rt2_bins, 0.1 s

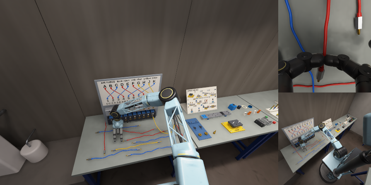R 712 285 61, 1 1 -100, -99 12 -1, 0, tips 0 -11 157, 30 95 176, 0 7 159, -30 95 177. Base. Head -9 36. Camera 28 191 1004, 80 -12 -58, -15 -99 0

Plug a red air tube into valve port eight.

0 121 116 143 130 129 121 255 128 128 128 128 128 128 128 128 128 128 128 128 128 128 128 128 128
